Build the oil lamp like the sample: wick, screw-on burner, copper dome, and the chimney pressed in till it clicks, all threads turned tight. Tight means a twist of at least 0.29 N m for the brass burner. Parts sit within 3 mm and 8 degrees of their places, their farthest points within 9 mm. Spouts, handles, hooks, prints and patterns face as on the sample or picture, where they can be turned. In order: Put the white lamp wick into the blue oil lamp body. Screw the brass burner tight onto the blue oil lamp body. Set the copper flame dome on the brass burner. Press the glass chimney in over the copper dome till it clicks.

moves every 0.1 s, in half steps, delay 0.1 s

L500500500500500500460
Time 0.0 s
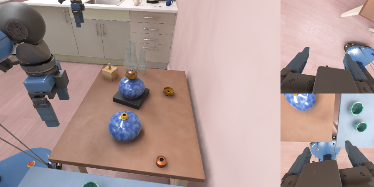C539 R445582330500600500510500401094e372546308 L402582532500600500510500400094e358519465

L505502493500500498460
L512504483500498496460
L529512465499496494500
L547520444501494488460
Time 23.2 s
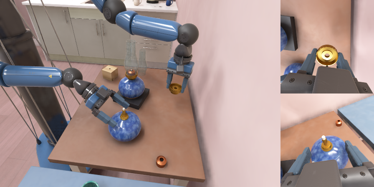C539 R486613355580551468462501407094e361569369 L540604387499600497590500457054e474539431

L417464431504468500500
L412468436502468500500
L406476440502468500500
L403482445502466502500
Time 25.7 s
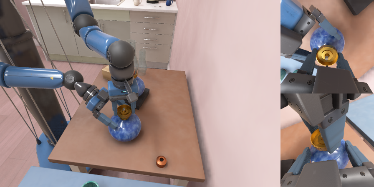C539 R486616355580551468462501407094e361569369 L489608355500600500598500521054e446552422

R498508500 L500506500
hold
hold
L500504500500548500500
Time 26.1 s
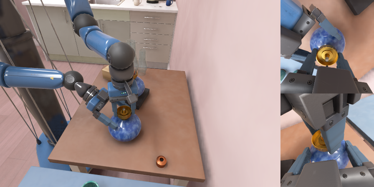C539 R486616355580550467462501408094e362569369 L488609355500600500598500521054e446551422

L500502500500596500500
L500502500500614500500
L500502500500614500500
L500502500498614500500
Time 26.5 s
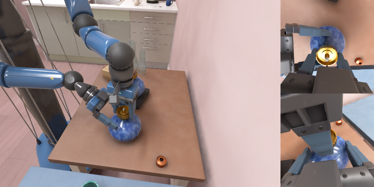C539 R486616355580550467462501408094e362569369 L488609355500600500589500454054e446551422

L500502500498616500500
L500502500500616500500
L500502500500614500500
L502502500498614500500
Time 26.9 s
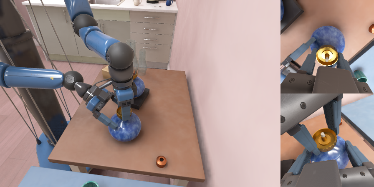C539 R486616355580550467462501408094e362569369 L488609355500600500522500403054e445552422

L502502500500616502500
L502502500500616502500
L502502500498614502500
L502502500500614502500
